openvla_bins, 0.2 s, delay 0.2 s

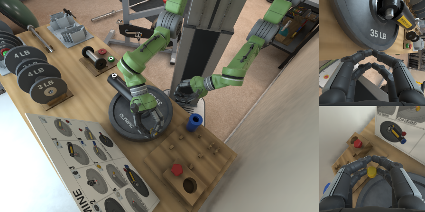R -29 99 572, 26 94 22, -95 21 24, 0, tips 18 -7 146, 18 6 146, -18 19 147, -18 -20 146. L 90 -60 732, -72 20 67, -50 -82 -28, 0, tips 18 6 146, 18 -6 146, -18 -7 146, -18 6 146. Base. Camera 653, 7 -53 -84

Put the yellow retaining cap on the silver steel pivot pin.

116 119 126 156 132 136 0 128 128 128 128 128 128 128 128 128 128 128 128 123 128 128 128 128 128 0 128 128 128 128 128 128 128 128 128 128 128 128 128 128 128
